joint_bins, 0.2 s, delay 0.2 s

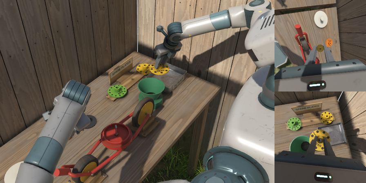R joints 87 72 -106 98 -116 58 62, 627 -567 166, 36 -17 -92, -43 -90 -1, 29. L joints 71 29 -68 112 -124 95 152, 649 84 273, 41 -10 -91, 89 -19 42, 31. Torso joints 839. Base. Camera 44 583 1087, 40 -64 -65, -85 -53 0

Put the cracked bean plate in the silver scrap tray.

113 121 128 104 131 113 130 37 128 128 128 128 128 128 128 0 128 128 128 128
